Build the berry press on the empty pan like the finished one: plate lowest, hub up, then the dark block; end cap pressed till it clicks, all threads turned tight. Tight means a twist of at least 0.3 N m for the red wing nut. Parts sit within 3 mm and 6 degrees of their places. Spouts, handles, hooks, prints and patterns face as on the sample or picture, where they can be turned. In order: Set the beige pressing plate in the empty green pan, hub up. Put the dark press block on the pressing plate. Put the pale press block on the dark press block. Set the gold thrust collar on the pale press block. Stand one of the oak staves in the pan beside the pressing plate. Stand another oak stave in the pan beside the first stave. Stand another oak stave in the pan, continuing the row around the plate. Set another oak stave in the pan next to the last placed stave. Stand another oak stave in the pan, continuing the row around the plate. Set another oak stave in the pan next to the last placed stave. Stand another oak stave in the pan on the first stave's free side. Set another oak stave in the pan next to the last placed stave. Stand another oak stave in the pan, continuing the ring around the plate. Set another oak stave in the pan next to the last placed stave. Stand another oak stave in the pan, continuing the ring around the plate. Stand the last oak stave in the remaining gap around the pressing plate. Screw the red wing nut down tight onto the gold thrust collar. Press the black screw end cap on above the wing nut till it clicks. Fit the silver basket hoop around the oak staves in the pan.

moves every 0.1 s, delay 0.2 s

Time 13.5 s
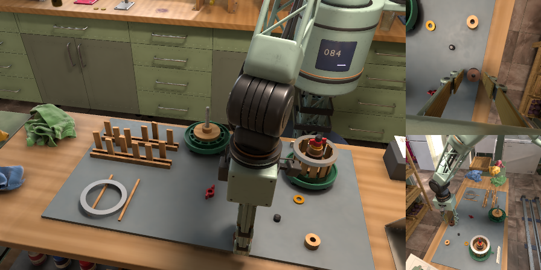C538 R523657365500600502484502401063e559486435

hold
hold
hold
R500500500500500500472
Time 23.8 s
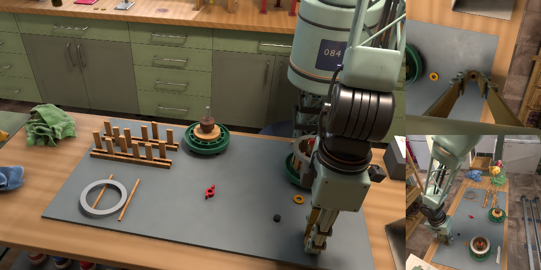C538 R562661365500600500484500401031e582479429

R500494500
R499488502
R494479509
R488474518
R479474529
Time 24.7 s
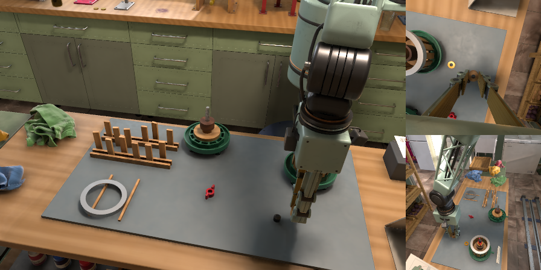C538 R553648379500600499484499401030e577466438

R471484543
R471484543
R471484543
R470485543
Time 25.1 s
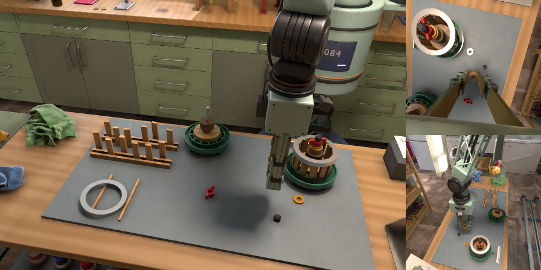C538 R541641397500600498484499401030e568455449

R470485544
R471484543
R471484543
R470484542
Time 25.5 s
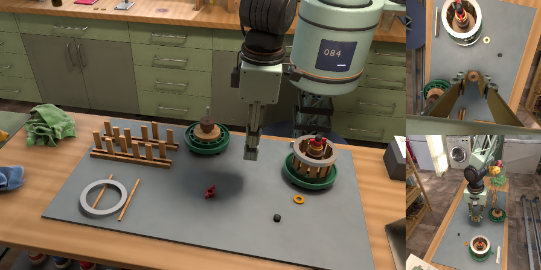C538 R529635415501600499484499401030e559447461

R471485543
R471484543
R471484543
R471485541
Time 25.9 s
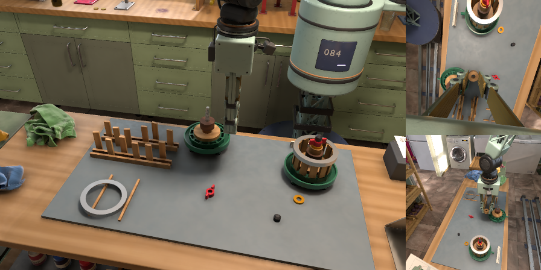C538 R517628433501600499484499401030e551439475

R474487538
R480495529
R486504519
R493509508
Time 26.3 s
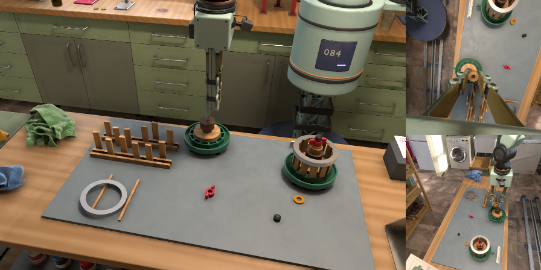C538 R507623448501600499484499401030e545433488

R498508503
R500504500
hold
hold
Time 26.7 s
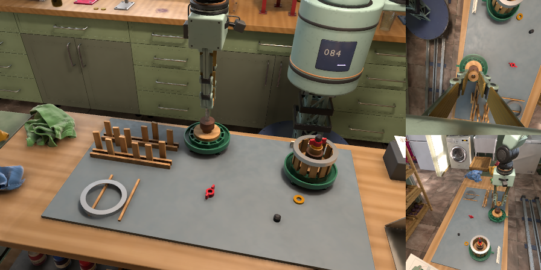C538 R503625453500600500483500401030e541435490

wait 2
R500503500
R499506500
R499509500
R500511500
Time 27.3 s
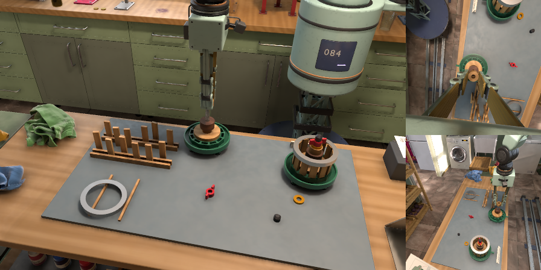C538 R503625453500600500484500401030e541435489

R500517500
R500521500
R500521500
R500518500
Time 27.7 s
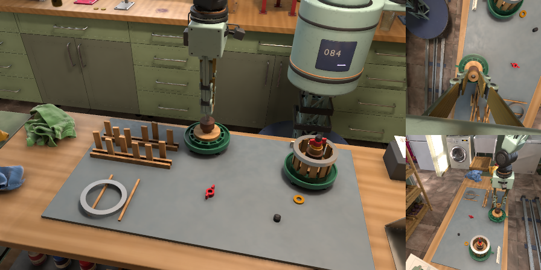C538 R503630453500600500484501401030e539439487

R500512500499500501500
R500507500499500500513
hold
R500502500500500500500
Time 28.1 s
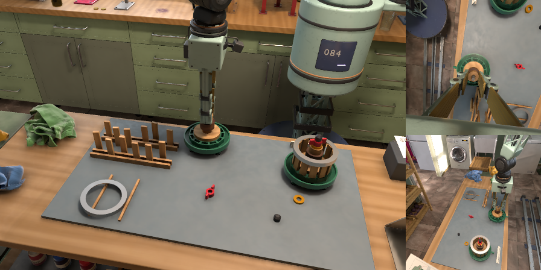C538 R503638453500600500484500401030e535444484

hold
hold
hold
R500493500
